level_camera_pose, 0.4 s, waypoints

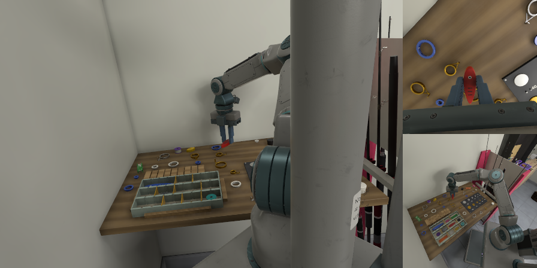R 57 406 970, 0 100 0, 84 0 -54, 22. Base. Camera 485, -4 35 93, 99 12 0
R514602493500600500584500446022 B500500500

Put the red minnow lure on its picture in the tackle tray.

R501601473500600499599500513017
